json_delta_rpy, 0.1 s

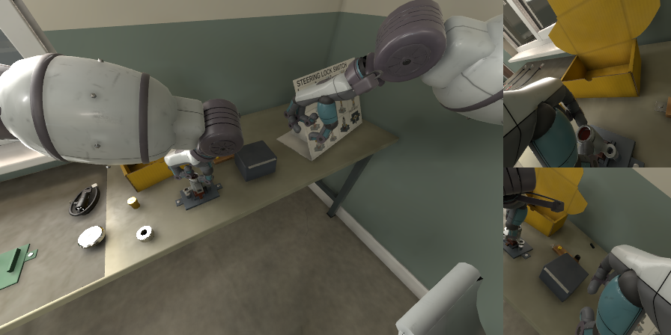R 542 -348 202, 0 0 -100, 97 25 0, 13, tips 24 35 133, 26 82 135, 9 54 92. L 640 -44 78, 7 -1 -100, -64 -77 -3, 14, tips 24 -33 134, 26 -80 136, 9 -55 80. Base. Camera 250 -37 484, 63 -32 -71, -46 -89 0

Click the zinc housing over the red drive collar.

{"left": {"position": {"x": 0.1, "y": -0.1, "z": -2.5}, "grip": 0.00}}
